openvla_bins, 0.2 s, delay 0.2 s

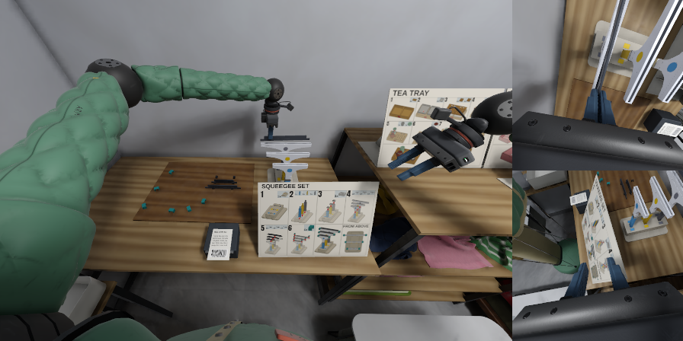R 394 -1 472, -61 57 55, 2 -68 73, 36. L 68 -165 820, 0 73 68, 3 68 -73, 3. Base. Camera 698, -1 -73 -68

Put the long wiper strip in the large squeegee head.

128 128 128 128 128 128 83 128 129 129 128 128 128 0 128 128 128
